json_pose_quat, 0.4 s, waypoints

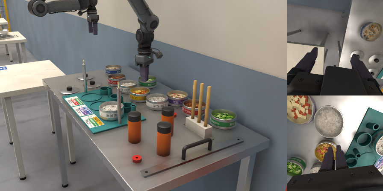R 266 -462 144, 0 0 -100, -84 -54 0, 10. L 257 296 259, 0 0 -100, 0 -100 0, 94. Base. Camera -343 -1613 583, 43 82 -38, 89 -46 0
{"right": {"position": [0.266, -0.462, 0.144], "rotation": [0.002, -0.878, 0.479, -0.001], "gripper": 0.010}, "left": {"position": [0.257, 0.296, 0.259], "rotation": [0.000, -1.000, 0.000, 0.000], "gripper": 0.094}, "base": [0.000, 0.000, 0.000]}

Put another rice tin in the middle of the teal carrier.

{"right": {"position": [0.345, -0.474, 0.092], "rotation": [0.000, -0.934, 0.356, -0.001], "gripper": 0.024}}
